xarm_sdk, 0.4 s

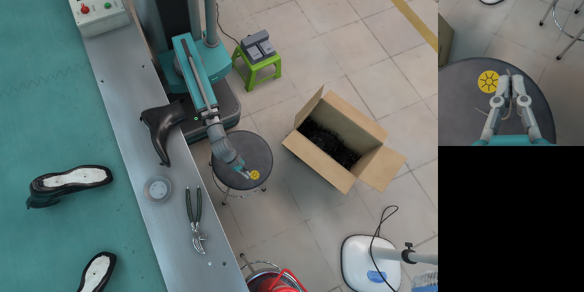R 682 32 547, 66 36 -66, 49 -87 1, 1. Camera 864 -187 1745, -29 13 -95, 40 92 0
arm.set_servo_cartesian([681.8, 32.0, 547.2, 179.5, -48.6, 29.5])
arm.set_gripper_position(17)

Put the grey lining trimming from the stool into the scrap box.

arm.set_servo_cartesian([681.7, 32.2, 550.1, 179.5, -48.1, 29.5])
arm.set_gripper_position(1)
